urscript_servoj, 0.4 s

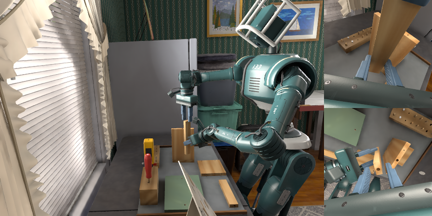R joints 83 17 -80 96 -96 99 -136, 432 -13 1020, 0 0 -100, 56 -83 0, 36. L joints 45 42 -83 115 17 -28 40, 425 -4 896, 49 -71 -50, -82 -57 0, 33. Torso joints 445. Base. Camera 555 1122 1351, 0 -97 -23, -100 1 -4
servoj([1.4426, 0.2901, -1.3905, 1.6702, -1.6806, 1.7253, -2.3799]) # right
rq_move(171) # right
servoj([0.7889, 0.7409, -1.4462, 2.0105, 0.2920, -0.4949, 0.6927]) # left
rq_move(180) # left
set_torso([0.445])
set_base([0.000, 0.000, 0.0000])

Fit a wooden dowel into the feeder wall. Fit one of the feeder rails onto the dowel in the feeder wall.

servoj([1.3434, 0.2969, -1.4744, 1.6574, -1.7891, 1.6168, -2.3959]) # right
rq_move(255) # left
